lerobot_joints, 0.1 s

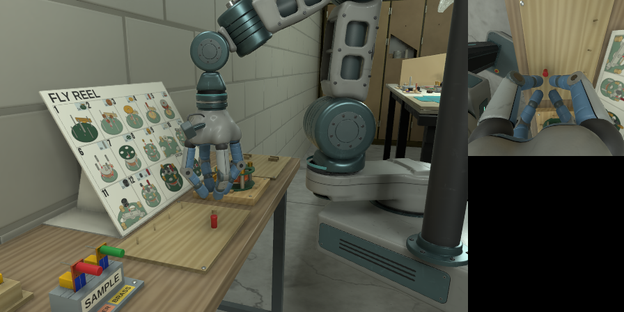R joints -56 4 -12 135 1 57 67, 302 326 83, 0 -1 -100, 96 -27 0, 22, tips 0 -21 158, 21 0 158, 0 21 157, -21 0 158. Torso joints 583. Base. Camera -233 713 317, 75 -62 -25, -64 -77 -1
{"j1.pos": -55.9, "j2.pos": 3.8, "j3.pos": -11.8, "j4.pos": 134.9, "j5.pos": 0.5, "j6.pos": 57.2, "j7.pos": 67.4, "grip.pos": 14, "thumb_x.pos": 0.0, "thumb_y.pos": -20.8, "thumb_z.pos": 157.6, "index_x.pos": 21.2, "index_y.pos": 0.0, "index_z.pos": 158.0, "middle_x.pos": 0.0, "middle_y.pos": 20.5, "middle_z.pos": 157.3, "ring_x.pos": -21.0, "ring_y.pos": 0.0, "ring_z.pos": 157.5, "t1.pos": 583.1, "forward.pos": 0.0, "left.pos": 0.0, "turn_left.pos": 0.0}

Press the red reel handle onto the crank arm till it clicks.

{"j1.pos": -56.6, "j2.pos": 3.9, "j3.pos": -10.5, "j4.pos": 136.7, "j5.pos": -0.2, "j6.pos": 53.6, "j7.pos": 68.9, "grip.pos": 14, "thumb_x.pos": 0.0, "thumb_y.pos": -20.9, "thumb_z.pos": 158.0, "index_x.pos": 21.3, "index_y.pos": 0.0, "index_z.pos": 157.9, "middle_x.pos": 0.0, "middle_y.pos": 20.7, "middle_z.pos": 158.0, "ring_x.pos": -21.3, "ring_y.pos": 0.0, "ring_z.pos": 158.2, "t1.pos": 583.2, "forward.pos": 0.0, "left.pos": 0.0, "turn_left.pos": 0.0}
